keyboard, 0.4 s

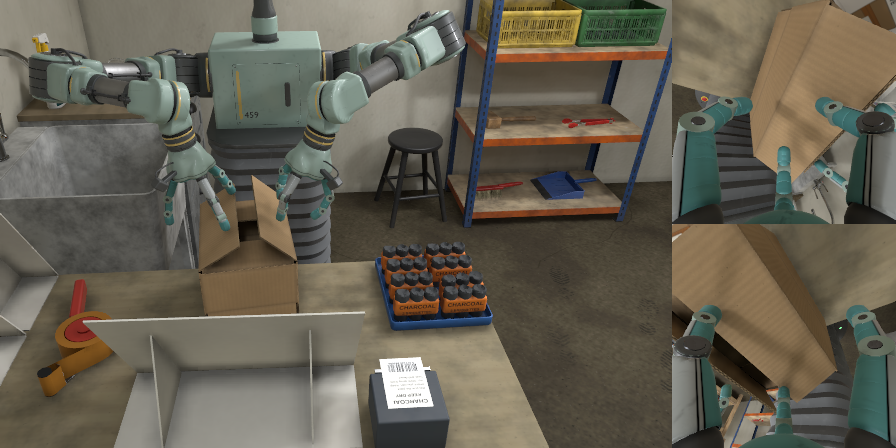R -258 604 1024, 21 98 2, -55 10 83, 142, tips 0 -82 147, 71 41 147, -72 41 147. L -86 603 1036, -34 94 -2, -40 -17 -90, 80, tips 0 48 146, 42 -24 146, -41 -24 146. Base. Camera 1695, 0 53 85, 100 0 0

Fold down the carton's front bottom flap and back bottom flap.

R> a20 r30 s3 x4 thumb 0 5 0 index -4 -3 0 middle 5 -2 0 L> d21 r30 w2 z36 thumb 0 19 0 index 17 -10 0 middle -18 -11 0
